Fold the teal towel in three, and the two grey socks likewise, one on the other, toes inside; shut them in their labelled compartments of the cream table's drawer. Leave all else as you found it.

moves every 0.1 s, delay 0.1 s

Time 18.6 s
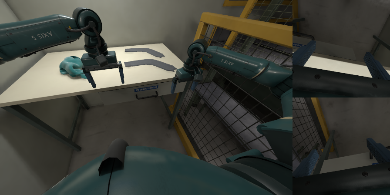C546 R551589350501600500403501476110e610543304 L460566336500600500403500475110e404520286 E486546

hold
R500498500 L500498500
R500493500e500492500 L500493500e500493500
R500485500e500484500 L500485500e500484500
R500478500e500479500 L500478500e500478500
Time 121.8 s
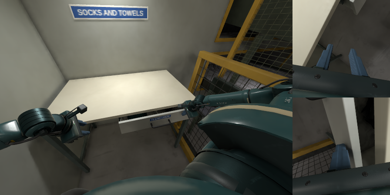C537 R570638379490592539477460589000e611541307 L428600320503587549553540426038e381545233 E465538

R496499521
R497499517
R497499515
R498499509
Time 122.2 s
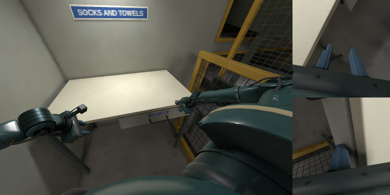C537 R568638387489591540477459588000e607543313 L428600320503587549553540426038e381545234 E465538

R500499504
hold
hold
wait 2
R504496489500500500515
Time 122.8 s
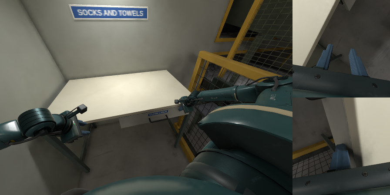C537 R568637388489591540477459588000e606543314 L428600320503587549553540426038e381545234 E465538

R507493475498500499535
R509490461496500498500
R508485458495500499540e521494467 Le500500499
R506479458495500499535
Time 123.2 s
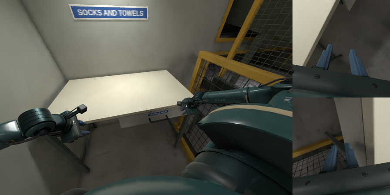C537 R571634377491593537477462590023e610541308 L428600320503587549553540426038e381545233 E465538

R503474460494500499540
R502472461494500498534
R501473462494500498535
R501478468495500499500
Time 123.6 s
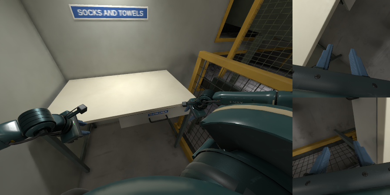C537 R572623361493595530476469592059e618538293 L428601320503587549553540426038e381545233 E465538

R500483476495499499500
R500491487
hold
hold
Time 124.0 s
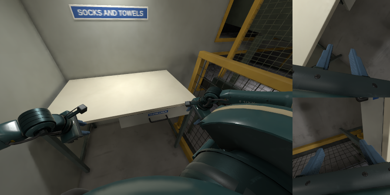C537 R572617352494597525475474593080e620536284 L428601320503587549553540426038e381545234 E465538

hold
hold
hold
hold
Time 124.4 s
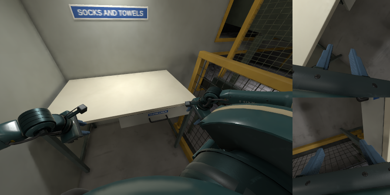C537 R572617352494597525475474593080e620536284 L428600320503587549553540426038e381545233 E465538

hold
hold
hold
hold
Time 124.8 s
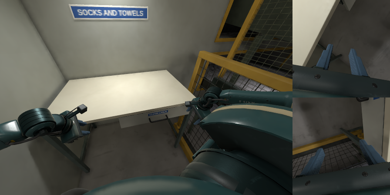C537 R572617352494597525475474593080e620536284 L428600320503587549553540426038e381545233 E465538

done
